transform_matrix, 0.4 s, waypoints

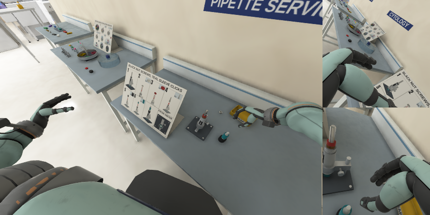R 487 -203 181, -12 26 -96, 92 40 -1, 32, tips 13 17 105, 18 60 105, 4 63 105. L 248 463 329, 86 -50 -9, -49 -87 8, 81, tips 13 10 103, 18 -89 104, 3 -89 105. Base. Camera 110 28 624, 59 24 -77, 35 -94 -3
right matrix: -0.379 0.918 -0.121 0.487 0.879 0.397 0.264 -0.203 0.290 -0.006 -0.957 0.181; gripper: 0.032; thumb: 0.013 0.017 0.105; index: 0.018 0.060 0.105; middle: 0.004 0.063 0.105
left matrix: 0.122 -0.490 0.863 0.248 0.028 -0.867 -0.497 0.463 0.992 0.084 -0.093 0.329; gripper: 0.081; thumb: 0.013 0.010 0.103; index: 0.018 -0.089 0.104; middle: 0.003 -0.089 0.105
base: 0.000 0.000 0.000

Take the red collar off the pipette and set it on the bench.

right matrix: -0.271 0.962 -0.040 0.491 0.956 0.274 0.110 -0.126 0.117 -0.009 -0.993 0.231; gripper: 0.033; thumb: 0.013 0.016 0.105; index: 0.018 0.062 0.106; middle: 0.004 0.062 0.105
left matrix: 0.123 -0.489 0.863 0.248 0.026 -0.868 -0.496 0.464 0.992 0.084 -0.094 0.329
